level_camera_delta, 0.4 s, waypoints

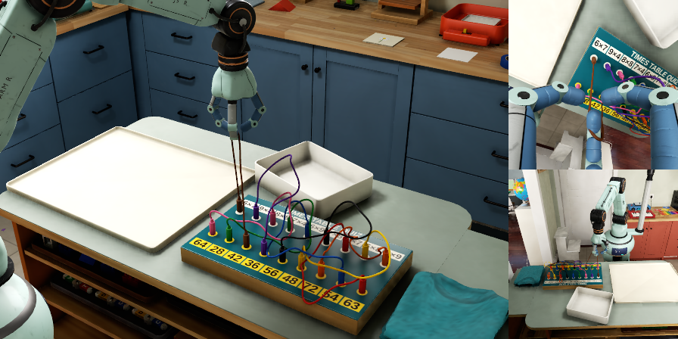R -51 633 1284, 0 100 1, 82 0 -57, 23, tips 0 -19 132, 16 9 132, -18 11 134. Base. Camera 1669, -1 49 87, 100 2 0

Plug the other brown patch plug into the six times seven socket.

R500487499499500500499t500501500i500500500m501498498 B500500500
